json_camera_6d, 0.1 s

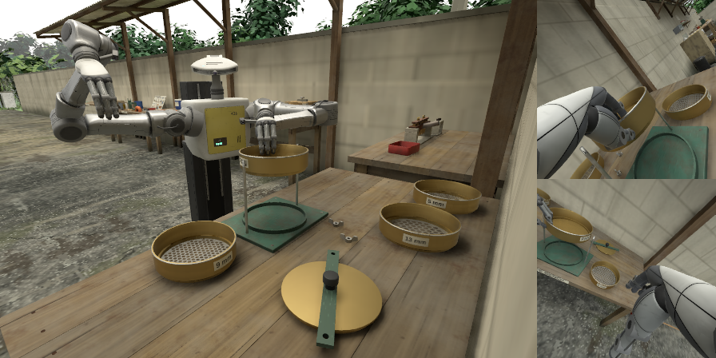R -460 -192 818, 2 95 32, 62 24 -75, 104, tips 9 -10 133, 25 112 135, 7 113 135, -11 113 131. L -13 -90 941, 7 97 -23, -5 23 97, 0, tips 17 -43 134, 25 -62 135, 6 -56 135, -12 -57 132. Base. Camera 424, -2 -95 -32
{"right": {"position": [-0.460, -0.192, 0.818], "rotation": [0.785, -0.215, 0.581, 0.619, 0.244, -0.746], "gripper": 0.104, "thumb": [0.009, -0.010, 0.133], "index": [0.025, 0.112, 0.135], "middle": [0.007, 0.113, 0.135], "ring": [-0.011, 0.113, 0.131]}, "left": {"position": [-0.013, -0.090, 0.941], "rotation": [-0.996, 0.061, -0.068, -0.052, 0.230, 0.972], "gripper": 0.000, "thumb": [0.017, -0.043, 0.134], "index": [0.025, -0.062, 0.135], "middle": [0.006, -0.056, 0.135], "ring": [-0.012, -0.057, 0.132]}, "base": [0.000, 0.000, 0.000]}

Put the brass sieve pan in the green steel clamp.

{"right": {"position": [-0.460, -0.192, 0.818], "rotation": [0.785, -0.215, 0.581, 0.619, 0.245, -0.746], "gripper": 0.104, "thumb": [0.009, -0.010, 0.133], "index": [0.025, 0.112, 0.135], "middle": [0.007, 0.113, 0.135], "ring": [-0.011, 0.113, 0.131]}, "left": {"position": [-0.012, -0.044, 0.957], "rotation": [-0.996, 0.063, -0.067, -0.050, 0.240, 0.969], "gripper": 0.000, "thumb": [0.018, -0.072, 0.121], "index": [0.024, -0.050, 0.131], "middle": [0.006, -0.047, 0.130], "ring": [-0.011, -0.050, 0.128]}, "base": [0.000, 0.000, 0.000]}
